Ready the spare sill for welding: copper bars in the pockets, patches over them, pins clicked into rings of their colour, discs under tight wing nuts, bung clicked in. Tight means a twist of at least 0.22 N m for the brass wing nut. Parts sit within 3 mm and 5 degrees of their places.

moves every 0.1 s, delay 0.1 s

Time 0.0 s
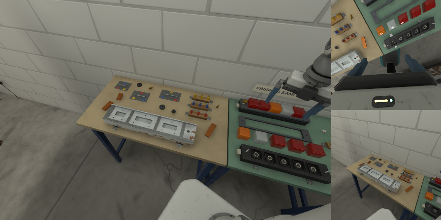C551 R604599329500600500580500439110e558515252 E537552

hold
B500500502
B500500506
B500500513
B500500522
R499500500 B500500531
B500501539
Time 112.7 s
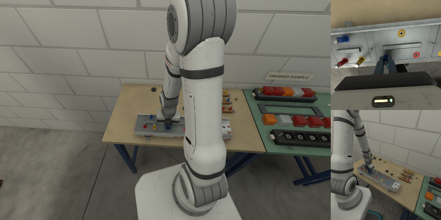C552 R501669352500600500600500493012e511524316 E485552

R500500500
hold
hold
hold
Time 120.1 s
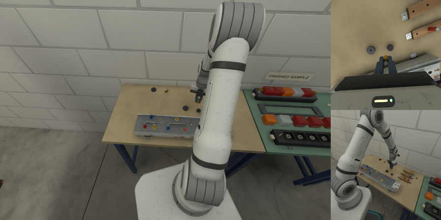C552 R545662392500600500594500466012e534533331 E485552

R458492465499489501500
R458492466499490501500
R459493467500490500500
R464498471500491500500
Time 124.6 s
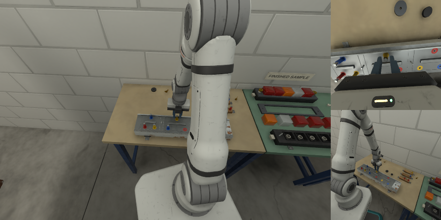C552 R514665367500600500600500492023e519526320 E485552

R527488511500506500500
R540497515500510500500
R549504517500513500500
R552507518500513500500
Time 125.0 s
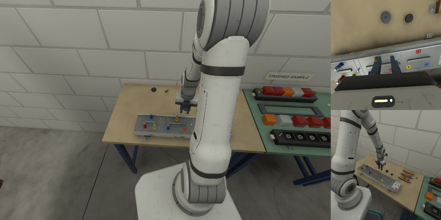C551 R524659371499600500599500483026e524524318 E485552

R553508519500513499500
R554508519500514499500
R554508519500514499500
R554508519500514499500
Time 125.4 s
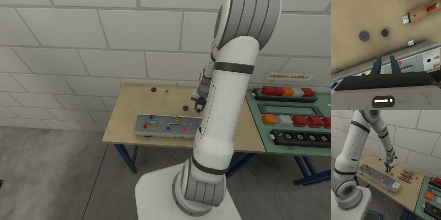C552 R546662378499600500594500465026e535528324 E485552

R553509519500513499500
R553509519500513500500
R553508519501514500500
R553507519501514499500
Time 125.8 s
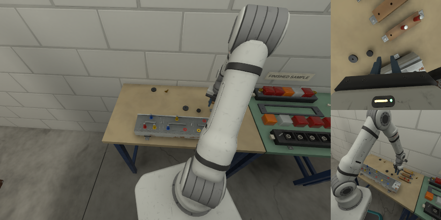C552 R571666387499600499584500445026e547535331 E485552

R547507517500512499500
R539508514500510499500
R527509510500507499500
R517508506500504499500
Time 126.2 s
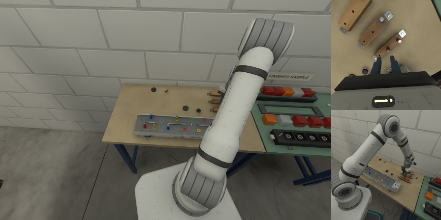C552 R589669394500600500573500432026e557543336 E485552

R507505503
hold
R500500499501500500500
hold
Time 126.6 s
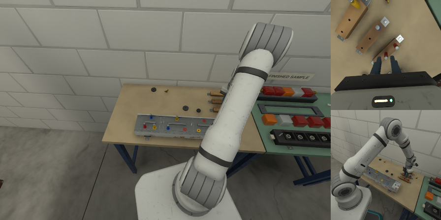C551 R592671395500600500572500430026e560546338 E485552

hold
hold
hold
R500509500
R500517500
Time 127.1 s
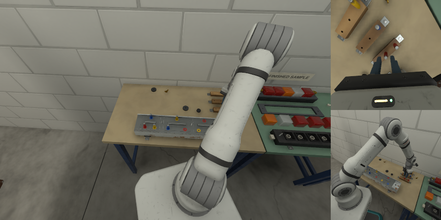C551 R592671395500600500572500430026e560546337 E485552

R500520500
R500515500
R500510499
R501505500
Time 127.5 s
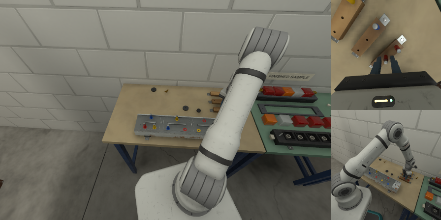C551 R592679395500600500572500430026e562550340 E485552

R500502500
R500501500
R500500499500500500474
hold
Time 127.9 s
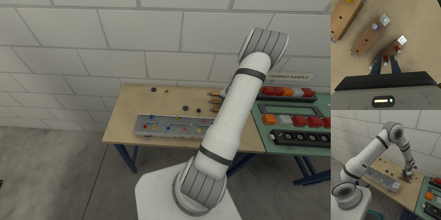C551 R592680395500600500572500430026e562551341 E485552

R500500500
hold
hold
hold
